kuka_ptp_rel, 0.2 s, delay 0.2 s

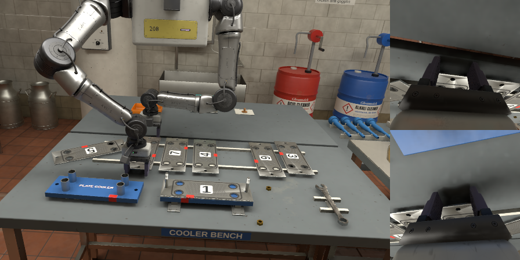R joints 64 26 -126 97 53 -51 -78, 365 -138 21, 0 0 -100, -18 -98 0, 59. L joints 16 4 -107 100 14 -91 98, 42 -80 21, 0 0 -100, 18 98 0, 59. Torso joints 572. Base. Camera 1358 -114 606, -91 17 -39, 16 99 5

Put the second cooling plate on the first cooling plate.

R: PTP_REL {A1 3.42, A2 1.81, A3 0.63, A4 5.39, A5 1.41, A6 -2.79, A7 0.76}
R: GRIP(59.1)
L: PTP_REL {A1 1.01, A2 -0.05, A3 0.59, A4 5.94, A5 1.24, A6 -5.62, A7 1.17}
